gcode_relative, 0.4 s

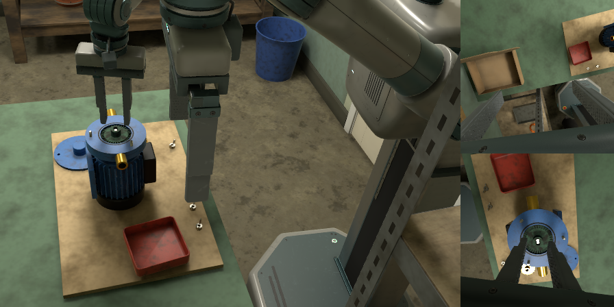R 699 2 1069, 0 0 -100, 98 -19 0, 38. L 620 453 1374, 0 0 -100, 0 -100 0, 128. Camera 698 886 1761, -21 -72 -66, -97 20 9

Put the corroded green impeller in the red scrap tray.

T1 G91 G1 X0.5 Y-1.2 Z-28.9
T2 G91 G1 X-0.3 Y0.2 Z0.1
